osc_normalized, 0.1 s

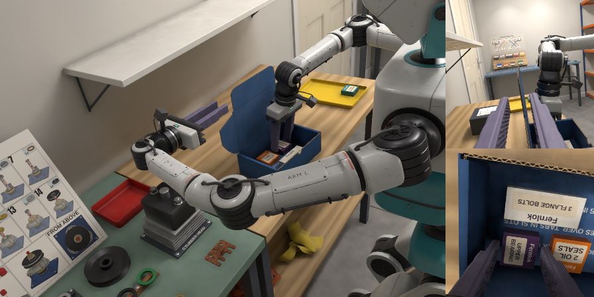R 488 -62 33, 18 -2 -98, 12 99 1, 59. L 556 136 255, -12 -99 0, -99 12 1, 29. Base. Camera -83 849 761, 56 -61 -56, -79 -59 -15

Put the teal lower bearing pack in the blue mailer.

[-0.002, -0.006, 0.117, 0.000, 0.000, 0.000, 0.08, 0.000, 0.000, 0.000, 0.000, 0.000, 0.000, 0.54, 0.000, 0.000, 0.000]
